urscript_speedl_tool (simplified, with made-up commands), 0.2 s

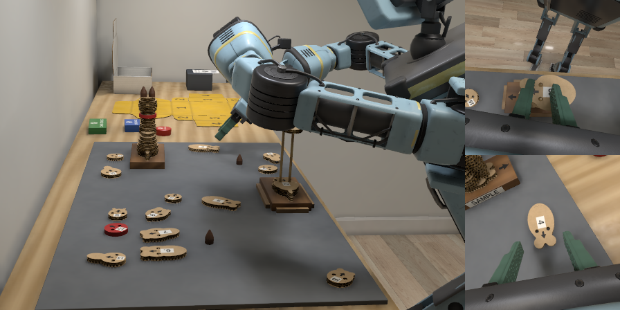R -13 449 1665, -63 78 7, 12 0 99, 61. L 139 306 1316, 62 78 -3, -4 0 -100, 25. Base. Camera 515, 1 30 96, 100 -4 0

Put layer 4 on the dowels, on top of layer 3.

right: speedl(in_tool([0.000, 0.000, 0.000, 0.00, 0.00, 0.00]), a=5)
right: rq_move(114)
left: speedl(in_tool([-0.010, -0.001, 0.013, 0.00, 0.00, 0.00]), a=5)
left: rq_move(198)
set_base([0.000, 0.000, 0.00])
